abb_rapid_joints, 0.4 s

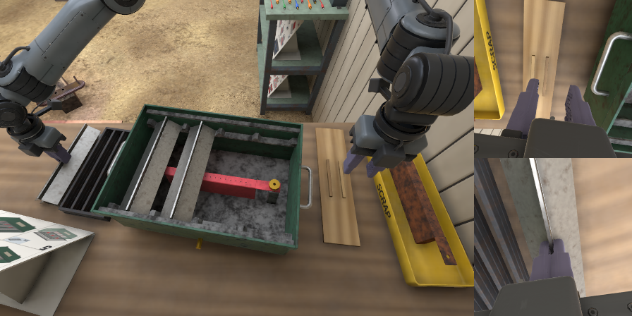R joints -5 0 49 73 -10 -70 -35, 249 -516 55, 0 0 -100, -8 -100 0, 4. L joints -21 0 0 117 -3 -95 -2, 309 241 223, 1 0 -100, -9 -100 0, 34. Torso joints 763. Base. Camera 558 24 640, -51 -6 -86, -9 100 -1
T_ROB_R: MoveAbsJ [-4.9,0.1,49.2,73.1,-10.2,-69.5,-34.6], vmax, fine, tool0;
T_ROB_R: g_MoveTo 3.6;
T_ROB_L: MoveAbsJ [-21.3,-0.3,0.0,116.7,-3.5,-95.0,-1.8], vmax, fine, tool0;
T_ROB_L: g_MoveTo 34.0;
Set_torso [763.4];
Set_base [0.0,0.0,0.0];

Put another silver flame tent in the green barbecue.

T_ROB_R: MoveAbsJ [-7.8,-6.3,49.0,92.7,-11.7,-82.5,-32.7], vmax, fine, tool0;
T_ROB_R: g_MoveTo 0.0;
